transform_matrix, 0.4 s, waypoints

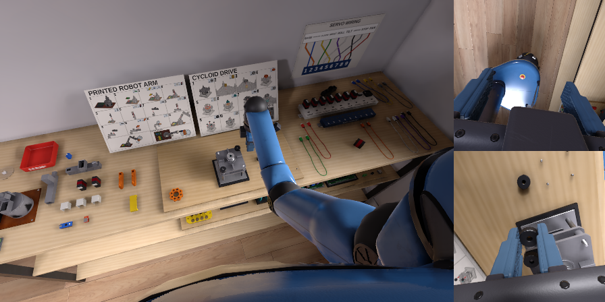R 581 -244 995, 0 0 -100, -99 16 0, 23. L 102 548 1012, 0 1 -100, 100 -8 0, 94. Base. Head -15 57. Camera 98 -18 1758, 53 -14 -84, -26 -97 0
right matrix: -0.157 -0.988 0.000 0.581 -0.988 0.157 0.005 -0.244 -0.005 0.001 -1.000 0.995; gripper: 0.023
left matrix: 0.075 0.997 0.000 0.102 0.997 -0.075 0.007 0.548 0.007 0.000 -1.000 1.012; gripper: 0.094
base: 0.000 0.000 0.000
head: -0.259 0.993

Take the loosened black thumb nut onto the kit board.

right matrix: -0.876 -0.482 0.001 0.575 -0.482 0.876 -0.001 -0.304 0.000 -0.002 -1.000 0.943; gripper: 0.000
left matrix: 0.075 0.997 0.000 0.102 0.997 -0.075 0.007 0.547 0.007 0.000 -1.000 1.013
